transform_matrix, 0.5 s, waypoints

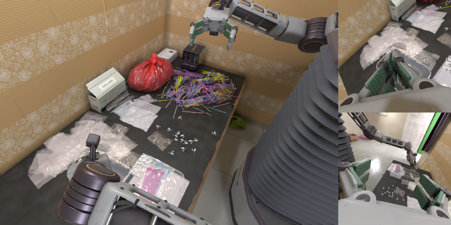R 568 -53 352, -21 93 -32, 98 19 -8, 112. L 709 378 125, 59 -41 -69, -58 -82 -1, 1. Camera 423 533 588, 30 -66 -69, -88 -47 7
right matrix: 0.014 0.978 -0.206 0.568 0.326 0.190 0.926 -0.053 0.945 -0.080 -0.317 0.352; gripper: 0.112
left matrix: 0.561 -0.579 0.592 0.709 -0.405 -0.816 -0.414 0.378 0.722 -0.007 -0.692 0.125; gripper: 0.001

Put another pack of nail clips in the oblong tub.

right matrix: 0.013 0.979 -0.206 0.568 0.325 0.190 0.926 -0.053 0.946 -0.079 -0.316 0.353
left matrix: 0.595 -0.572 0.565 0.742 -0.418 -0.820 -0.390 0.371 0.686 -0.004 -0.727 0.062; gripper: 0.000
